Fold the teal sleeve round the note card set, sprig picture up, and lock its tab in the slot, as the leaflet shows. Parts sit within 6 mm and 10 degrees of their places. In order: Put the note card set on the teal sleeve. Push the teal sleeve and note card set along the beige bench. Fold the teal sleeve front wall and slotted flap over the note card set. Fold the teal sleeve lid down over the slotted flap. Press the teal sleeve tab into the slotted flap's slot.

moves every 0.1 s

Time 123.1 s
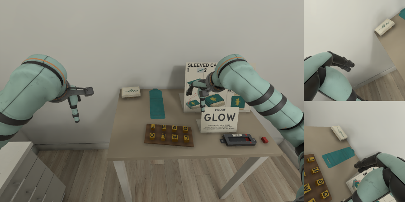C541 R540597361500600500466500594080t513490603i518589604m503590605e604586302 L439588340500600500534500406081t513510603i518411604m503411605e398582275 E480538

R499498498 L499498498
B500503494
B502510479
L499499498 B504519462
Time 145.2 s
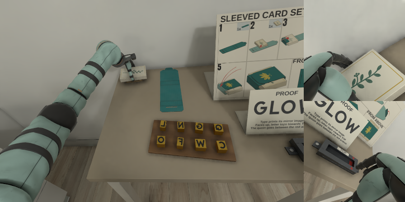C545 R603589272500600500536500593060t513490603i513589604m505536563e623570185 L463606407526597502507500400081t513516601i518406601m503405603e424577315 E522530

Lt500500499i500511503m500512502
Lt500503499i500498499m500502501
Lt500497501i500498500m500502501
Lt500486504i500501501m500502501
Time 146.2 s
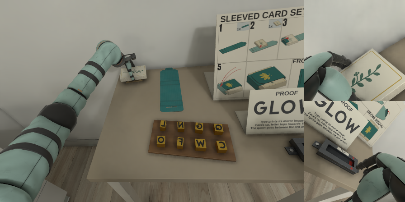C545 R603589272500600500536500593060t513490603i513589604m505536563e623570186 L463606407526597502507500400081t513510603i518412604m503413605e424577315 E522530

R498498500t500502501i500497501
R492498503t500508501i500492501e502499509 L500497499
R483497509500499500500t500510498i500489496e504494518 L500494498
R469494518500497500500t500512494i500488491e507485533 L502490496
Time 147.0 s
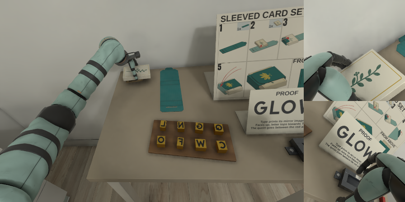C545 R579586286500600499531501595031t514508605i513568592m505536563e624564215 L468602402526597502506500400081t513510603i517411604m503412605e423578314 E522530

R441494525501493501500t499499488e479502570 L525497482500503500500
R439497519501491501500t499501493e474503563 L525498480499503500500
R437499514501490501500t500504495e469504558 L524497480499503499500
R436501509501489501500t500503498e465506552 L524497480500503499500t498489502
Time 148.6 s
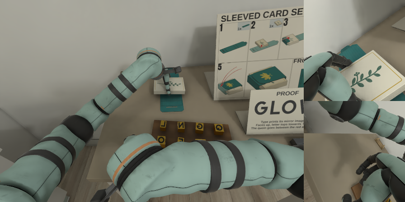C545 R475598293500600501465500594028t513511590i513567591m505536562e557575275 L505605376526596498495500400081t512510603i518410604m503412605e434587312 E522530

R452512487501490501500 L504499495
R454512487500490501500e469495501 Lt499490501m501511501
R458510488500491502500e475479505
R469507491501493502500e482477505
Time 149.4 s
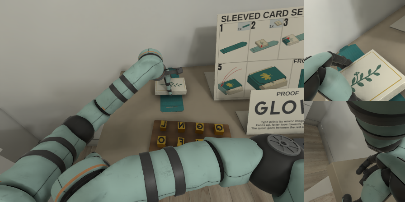C545 R453605288500600502451499587028t513511590i513567591m505536562e539567276 L506605375526596498495500400081t513508603i518410604m503412605e435587312 E522530

hold
hold
hold
R500497498 L501497498
hold
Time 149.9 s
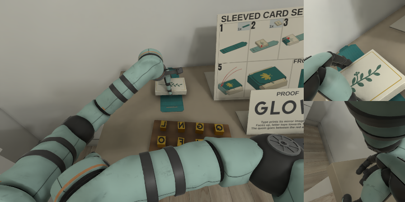C545 R453605288499600501451498587028t513511590i513567591m505536562e539567276 L506605375526596498495499400081t513509603i518410604m503412605e435587312 E522530

R501497498
R501498498
hold
hold
L501501498
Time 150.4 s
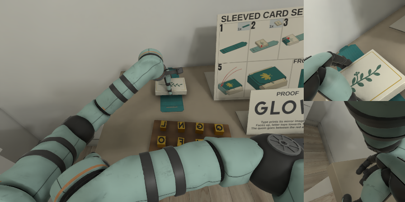C545 R453605288499600501451498587028t513511590i513567591m505536562e539567276 L506605375526596498495500400081t513509603i518410604m503412605e435587312 E522530

L501504497
L500506497
L500506498
L500505499
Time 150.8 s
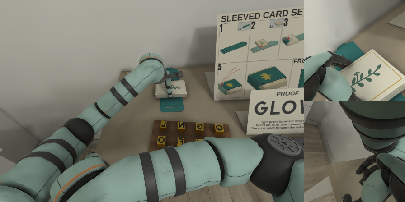C545 R453605288499600501451498587028t513511590i513567591m505536562e539567276 L506609375526596498495500400081t513509603i518410604m503412605e435589311 E522530

L500502499
L497501499500502501500t498492501m501510501
L493501499500504501500
L487500500500506500500
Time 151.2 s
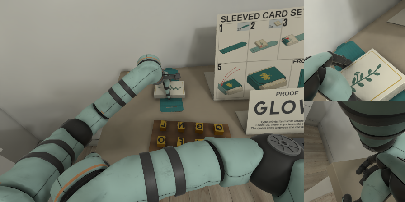C545 R453605288499600501451498587028t513511590i513567591m505536562e539567277 L504609375526597498491501400081t513509603i518410604m505412605e433589311 E522530

L481500500499509500500
L475500498499512500500m499513501
L473500496499513500500m499512501
L473500493499512500500
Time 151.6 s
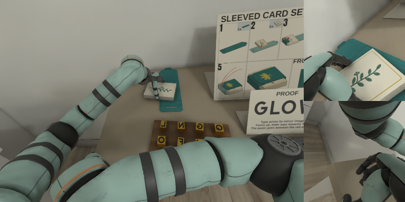C545 R453605288499600501451498587028t513511590i513567591m505536562e539567277 L493609374525597494473501404081t512509603i518410604m505412605e423589309 E522530

L474500490499511500500t499492501i499512503m499511501
L477499488499510501500
L480499487499509501500m499513501
L484499487499507500500
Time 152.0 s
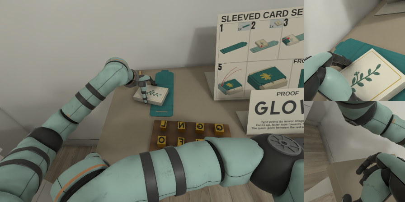C545 R453605288499600501451498587028t513511590i513567591m505536562e539567276 L484609369524597491460501408081t513509603i518410604m504412605e412589305 E522530

L487499488499504500500
L491499491499502500500t499492501m500511501
L495499494499502500500m500513501
hold
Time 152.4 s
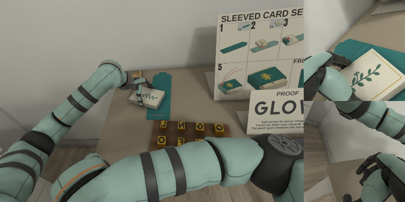C545 R453605288499600501451498587028t513511590i513567591m505536562e539567276 L481609366524596489456501410081t513509603i518410604m504412605e407589303 E522530

L500499498499500501500
hold
hold
L501496498m500512501
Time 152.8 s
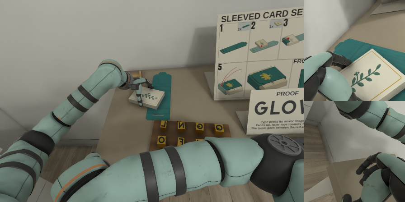C545 R453605288499600501451498587028t513511590i513567591m505536562e539567277 L480609366523597489457500410081t513509603i518410604m504412605e407589303 E522530

L503493498500498500500
L510492498500492500500
L518494498500487500500
L523495497500485500500
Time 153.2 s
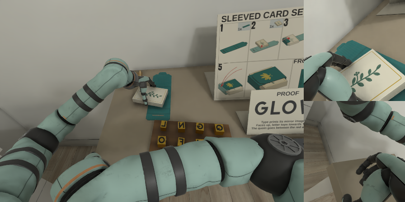C545 R453605288499600501451498587028t513511590i513567591m505536562e539567276 L486608366525597492469500405081t513509603i518410604m504412606e410588304 E522530

L524497497500484500500
L520497497500486500500
L515497497500490500500
L508500498500495500500
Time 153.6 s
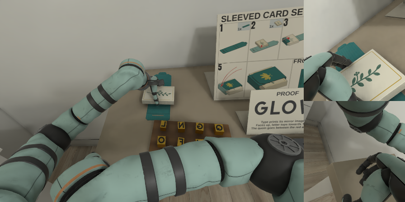C545 R453605288499600501451498587028t513511590i513567591m505536562e539567276 L493607365526597496486500401081t513509603i518410604m504412606e418589307 E522530

L502504499
L501503499
L501502498t499494501i500509502m500509501
Lt500498500i500503501m500503500
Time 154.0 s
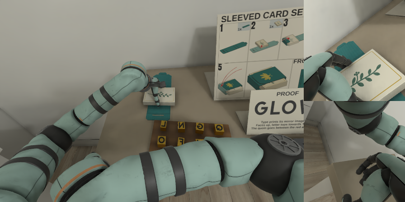C545 R453605288499600502451498587028t513511590i513567591m505536562e539567277 L494609366526597497488500401081t513509603i518410604m504412605e419590307 E522530

L500500498500500500500t500501500i500499500m500499500
L500500499t500501500i500499499m500499500
Lt500501500i500499499m500498500
Lt500501500i500498498m500497499
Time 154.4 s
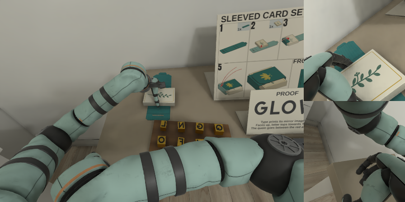C545 R453605288499600501451498587028t513511590i513567591m505536562e539567277 L494609366526597497488500401081t513512603i518409603m504411605e418590307 E522530

Lt500504499i500494497m500493497
Lt500507497m500492496
L501499499t500506497i500497499m499493496
Lt500503498i500501500m499499499
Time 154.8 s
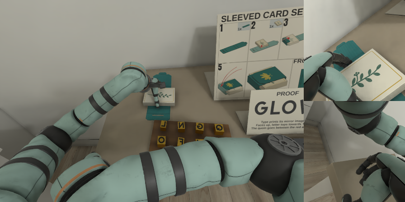C545 R453605288499600501451499587028t513511590i513567591m505536562e539567276 L494610366526597497488500401081t513519600i518404600m503403601e418590307 E522530

Lt500499500i500503501m500502501
Lt500497501i500502501
hold
hold
hold
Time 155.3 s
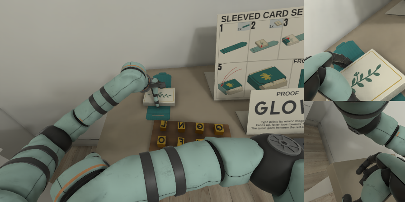C545 R453605288499600501451498587028t513511590i513567591m505536562e539567276 L494609366526597497488500401081t513516601i518406601m504405602e418590307 E522530

L502500499503499503500t500499500
L504502498505499505500
L504503498503499504500
L501504499501500502500
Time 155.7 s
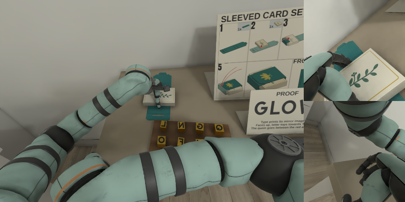C545 R453605288499600501451498587028t513511590i513567591m505536562e539567277 L495610366521598501489504401081t513515601i518406601m504405602e420591307 E522530

L498503501500503500500
L494503504500505500500m500501501
L489503507499509500500t498499500
L485503510499512500500
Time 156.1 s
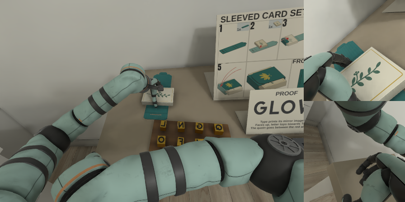C545 R453605288499600502451498587028t513511590i513567591m505536562e539567277 L491611368521598499479504402081t515516600i518406601m506405602e417590307 E522530

L482503509499514500500t496499500m497500501
L481503506499514500500
L481503502500513500500t497498501i500501501
L482503498500511501500t497494502i500504502m498503501
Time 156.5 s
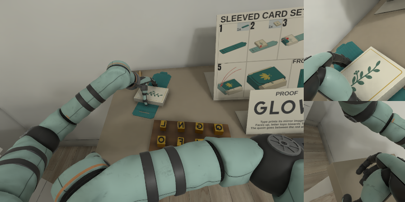C545 R453605288499600501451498587028t513511590i513567591m505536562e539567277 L484611370521598496460505409081t517515601i518406602m504404603e410588306 E522530

L485503495499508501500t497492503i500505502
L488503494499506500500t496495501i500503500
L491503494500504500500t495499500i500500499m499503500
L493503495t494505498i500497499m499501500
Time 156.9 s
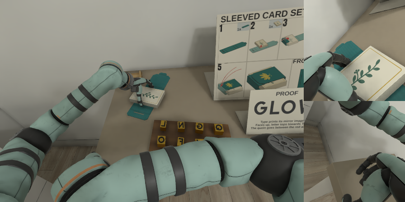C545 R453605288499600501451498587028t513511590i513567591m505536562e539567277 L480610368520598493453504412081t519510602i518409602m504405602e406587304 E522530

L497503496500502500500t494504499i500498500m499501500
Lt494499500i500501501m499502501
Li500503501
Lt494503499i500501500m500501501
L499503498i500499499
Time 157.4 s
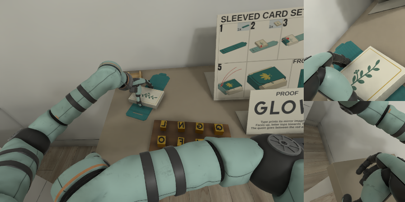C545 R453605288499600502451498587028t513511590i513567591m505536562e539567277 L479610368520598493452503412081t518510602i518408602m503405602e405587303 E522530

L498503497
L496504494500502500500
L493504488500503500500t495501499i500501500m500502500
L489504483501504501500i500502501
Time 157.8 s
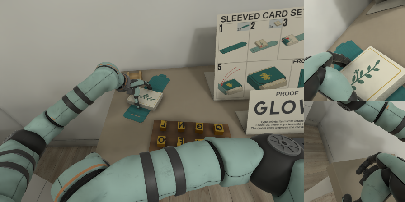C545 R453605288499600501451498587028t513511590i513567591m505536562e539567277 L477610365520598492450503413081t517510602i518408602m504405602e403586302 E522530

L487503479501503500500t496501500
L486503475t496497501i500503502m500503501
L485503471500498500500t497494502i499505502m500504501
L485503469500495500500t497495501
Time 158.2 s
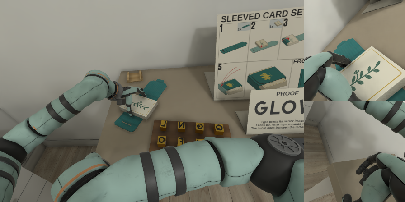C545 R453605288499600501451498587028t513511590i513567591m505536562e539567277 L471610354520598493451504413081t514509603i518409603m504407602e393585296 E522530

L486502469500490500500t498496501i500503501
L487504469500487500500t498500500i500502501m499501501
L489504471500485500500t500503500i500501501m499500501
L491504473500483500500t500504499i499501500m499499500e490504486
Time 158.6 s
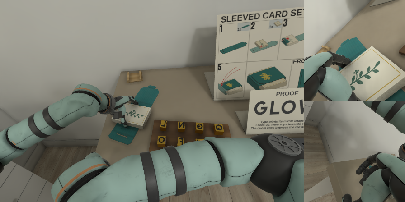C545 R453605288499600501451498587028t513511590i513567591m505536562e539567277 L466610342520598497470504405081t513508603i518407602m504408603e385582288 E522530

L493504477500483500500t501505499i499501500
L495504480500485500500m499498500
L497503484499488500500t499504499m500499500
L499503488500491500500
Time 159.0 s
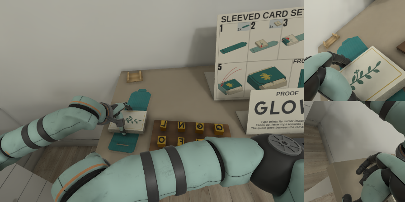C545 R453605288499600501451498587028t513511590i513567591m505536562e539567277 L464610335521598501490503401081t513509603i517408602m504407603e383582286 E522530

L500503492500493500500i501500500
L500503494500496500500t500505498
L500503496
hold
Lt500504499i499500500
Lt500501500i499502501m499501501
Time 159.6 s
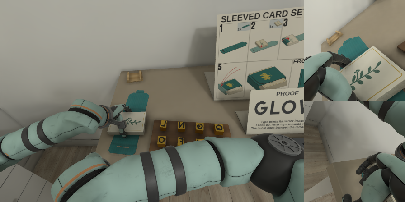C545 R453605288499600501451498587028t513511590i513567591m505536562e539567277 L463610334521598502494504400081t513510602i518408602m505407603e383583286 E522530

Lt500500501i499503501
L501500498i500502501
L501497498500500499500t500502500
L502496500498501497500i500501500
L503496501496503495500t500503499i500501500
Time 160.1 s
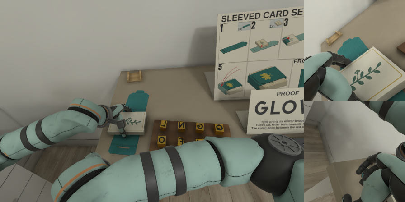C545 R453604288499600501451499587028t513511590i513567591m505536562e539567277 L464610334522598502494503400081t513511603i518408602m504407603e383582286 E522530

Lt500501500i500501501m500501501
L501498500
Lt500503498i500497499m500498499
Lt500499500i500502501m500502501
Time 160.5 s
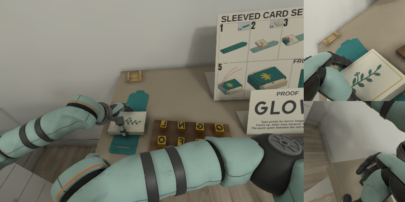C545 R453604288499600502451498587028t513511590i513567591m505536562e539567277 L464609335526597498492500400081t513514602i518408603m504408604e383582286 E522530

Li500508502m500508501
Lt500500499i500512503m500512502
Lt500501499i500506501m500512501
Li500495499m499506501
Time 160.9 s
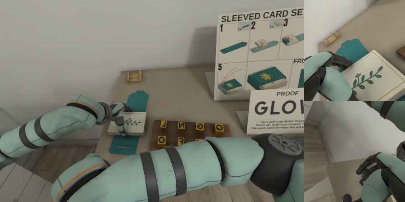C545 R453605288499600501451498587028t513511590i513567591m505536562e539567277 L464609335526597498492501400081t513515601i518416605m504415605e383582285 E522530

Lt500501500m499506500
Lt500495502i500508502m499502501
Lt500488504i500516503m500504501
Lt500483504i500518502m500506500
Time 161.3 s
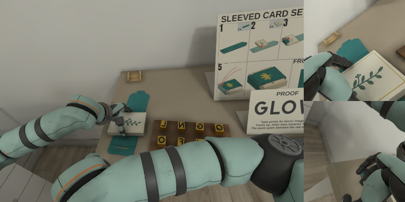C545 R453605288499600501451498587028t513511590i513567591m505536562e539567277 L464609335526597498492501400081t513515601i518415605m504416605e383582285 E522530

L500497499i500512501m500508500
L500496499
L501496499
Lt499487502i499513502m500509500
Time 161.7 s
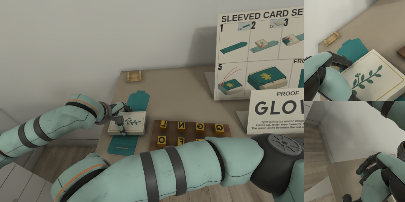C545 R453605288499600501451499587028t513511590i513567591m505536562e539567276 L464608334525597498492500400081t513512602i518415605m504415605e383581286 E522530

hold
hold
L500497499
L501496499500501500500
L503497500500506500500t499489502i500515502m500510501
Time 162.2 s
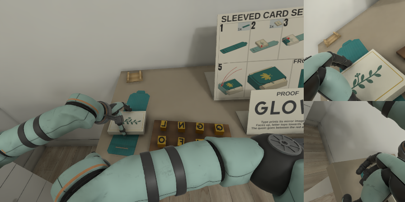C545 R453605288499600501451498587028t513511590i513567591m505536562e539567277 L464608334525597498491500400081t513511602i518415605m504415605e383581286 E522530

L504498502500510500500
L502499501500508500500
L501500499
L500501499
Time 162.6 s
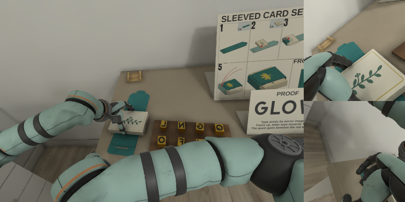C545 R453605288499600501451498587028t513511590i513567591m505536562e539567276 L465608335525597495481500402081t513511602i518415605m504415605e382581285 E522530

Lt499492502i500511502m500508501
L501499498t500497501i500504501m500503500
Lt500500499i500499500m500499500
Lt500501499i500498500m500498500
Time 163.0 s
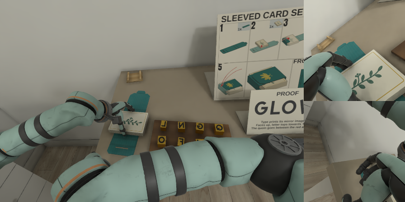C545 R453605288499600501451498587028t513511590i513567591m505536562e539567277 L465609335525597495481500402081t513513602i518414604m504414605e382582285 E522530

L500499499t500501499i500498500m500498500
Lt500502499i500498500m500497500
Lt501505497i500495498m500492497
Lt502508496i500490495m500487495
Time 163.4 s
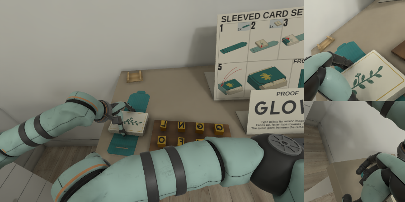C545 R453605288499600501451498587028t513511590i513567591m505536562e539567277 L465609335525597495481500402081t513516600i518410604m504411605e382582285 E522530

Lt498505497i500491495
Lt499502499i500491494m500495497
Lt501498501i500494496m500500499
Li500496497
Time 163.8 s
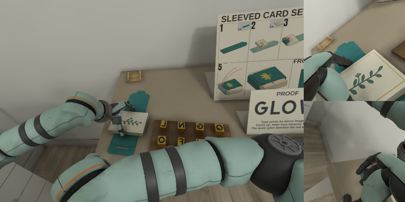C545 R453605288499600501451498587028t513511590i513567591m505536562e539567277 L465609335525597495481500402081t513520598i518403601m504401600e382582285 E522530

Li500497498
Lt498500500
Lt498500500
L501497499i500497498
L501492499500501500500
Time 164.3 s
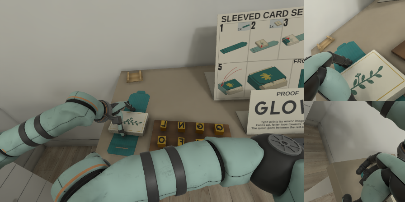C545 R453605288499600501451498587028t513511590i513567591m505536562e539567277 L465609335525597495481500402081t513519599i518403601m504402600e382582285 E522530

L501486500500504500500t500498501i500506503m500502502
L502484504502514500500t500492504i500515504m500508504e500495502
L502486508503524501500t500489506i500518504m500511505e501499502
L502491510503529501500i500512501m500512503e504502504
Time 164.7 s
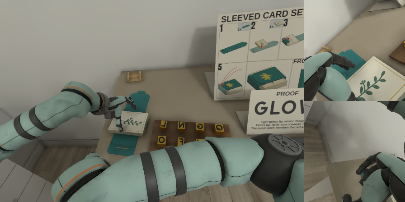C545 R453605288499600501451498587028t513511590i513567591m505536562e539567277 L466604337524597493467501406081t513515601i518414605m504406603e382579286 E522530

L503496510502528501500t500491503i500505500m500510502e506504506
Re500511497 L502497505502518501500t500489501i500505500m500511500
Re499521494 Lt500489500i500505500m500512500
Re498522493 L501498499501503500500t500491499m500505500
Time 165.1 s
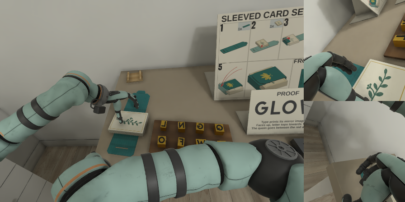C545 R453604288499600501451499587028t513511590i513567591m505536562e539571275 L466603340519597488438503422067t513502605i518424605m504420605e383579287 E522530

R500499500 L502499503501513501500t500499499m500505500
R500499503e501498501 L503499507502525501500t500499500i500501500m499500500
R500500507500501500500e501491503 L503499509503531501500t500495500i500504500m500503500
R499501511e501490503 L503498509503533501500t500497500i500501500m500501500
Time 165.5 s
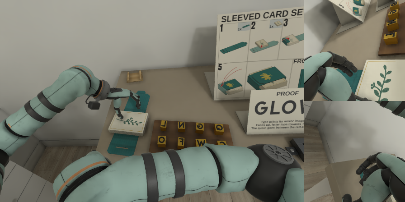C545 R453605289499600501451499587028t513511590i513567591m505536562e539572275 L467603342515598486420504440058t513497604i518427605m504426605e388581292 E522530

R498501513500502501500e500487504 L503497509503533502500t500496500i500502500m500502500
R498500514500502501500e499487503 L504498509503532502500t500501500i500498500
R498500515501502500500e497498500 L504498508503531502500t500501500
R498501515501502500500e496505498 L503499507503529501500t500501500
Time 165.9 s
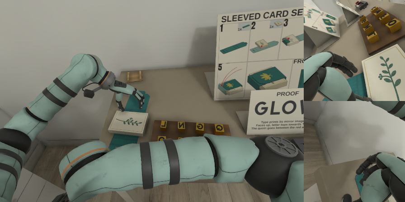C545 R452606297499600501454498589028t513511590i513567591m505536562e538568276 L468603347504599485400503492054t513494604i518428605m503427605e398581301 E522530

R498501515500502501500 L502502506503523501500
R498500516500502501500 L502504504502516501500
R498501515501502500500 L501508502501509501500m500499500
R498501515501502500500 L501511500
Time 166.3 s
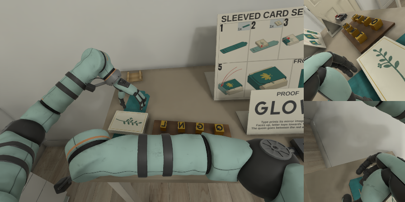C545 R451607303499600501456499590028t513511590i513567591m505536562e536569275 L468605349500599487402502518054t513494604i518427605m503428605e404580305 E522530

R498501514501502500500 L501512498
R499501511501502500500 L500510498
R499500507 L500507499
R499499504 L500507499
